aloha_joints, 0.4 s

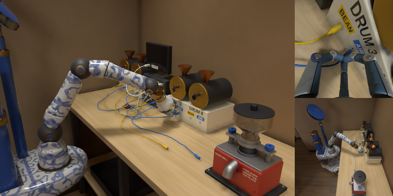R joints 16 24 -13 89 42 38 6, 656 -191 45, 64 6 -76, 41 -87 28, 1, tips 0 -9 134, 4 3 131, -9 6 134. Torso joints 277. Base. Camera -170 -1165 599, 52 78 -34, 83 -56 -1
[0.277, 0.424, -0.221, 1.558, 0.734, 0.667, 0.104, 0.00, 0.000, -0.009, 0.134, 0.004, 0.003, 0.131, -0.009, 0.006, 0.134, 0.277, 0.000, 0.000, 0.000]

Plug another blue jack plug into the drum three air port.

[0.271, 0.445, -0.224, 1.525, 0.726, 0.675, 0.122, 0.02, 0.000, 0.006, 0.122, -0.010, -0.006, 0.118, 0.009, -0.006, 0.117, 0.277, 0.000, 0.000, 0.000]
